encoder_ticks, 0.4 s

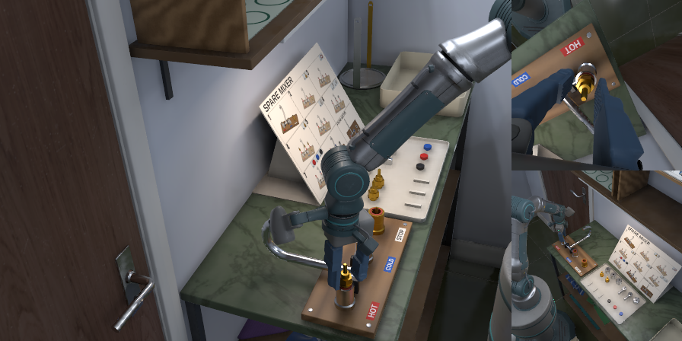R joints -60 23 112 1 42 73, 283 436 92, 2 6 -100, 25 97 6, 38. Torso joints 142. Base. Camera -363 1015 924, 70 -45 -55, -58 -81 -8
1370,2305,3325,2059,2520,2882,38,142,0,0,2048

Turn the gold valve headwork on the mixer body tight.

1370,2303,3330,2106,2545,2230,38,142,0,0,2048
